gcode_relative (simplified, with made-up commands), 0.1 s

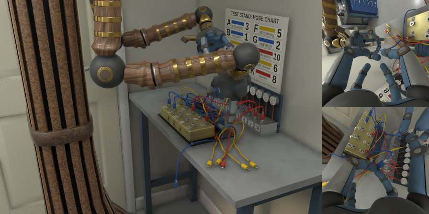R 462 -208 1042, 19 68 -71, 96 -27 0, 0, tips 0 -9 163, 117 0 177, 0 10 163, -117 0 176. L 491 -118 1138, -22 -80 -56, -58 57 -58, 53, tips 0 36 179, 35 0 179, 0 -36 179, -36 0 179. Camera -202 -1204 1485, 35 86 -38, 92 -39 -3

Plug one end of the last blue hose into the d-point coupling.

T1 G91 G1 X0.0 Y0.0 Z0.0 A0.0 B0.0 C0.0 S0.6
T2 G91 G1 X-3.3 Y-10.1 Z-10.5 A0.0 B0.0 C0.0 S52.5
